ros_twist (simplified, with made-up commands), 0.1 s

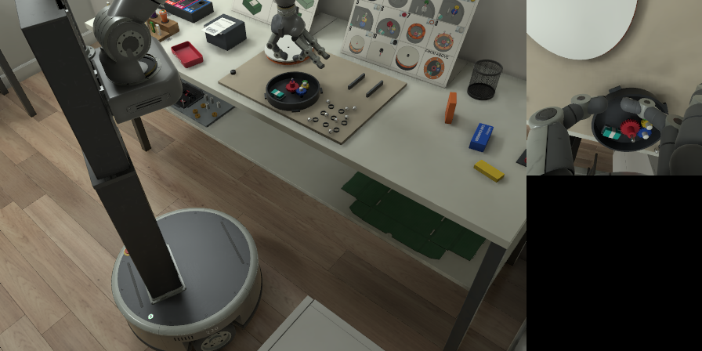R 600 149 922, 1 -2 -100, 66 -75 2, 18, tips 0 -22 158, 30 123 158, 0 20 161, -30 124 157. Base. Camera -29 -1152 1847, 24 65 -72, 90 -43 -9

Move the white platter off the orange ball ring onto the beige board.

twist: {linear: {x: 0.091, y: 0.209, z: 0.001}, angular: {x: 0.03, y: 0.03, z: 0.04}}
gripper: {position: 0.018}
thumb: {thumb_x: 0.000, thumb_y: 0.000, thumb_z: 0.000}
index: {index_x: 0.000, index_y: 0.003, index_z: -0.009}
middle: {middle_x: 0.000, middle_y: 0.000, middle_z: 0.000}
ring: {ring_x: 0.000, ring_y: 0.000, ring_z: 0.000}
cmd_vel: {linear: {x: 0.000, y: 0.000}, angular: {z: 0.00}}
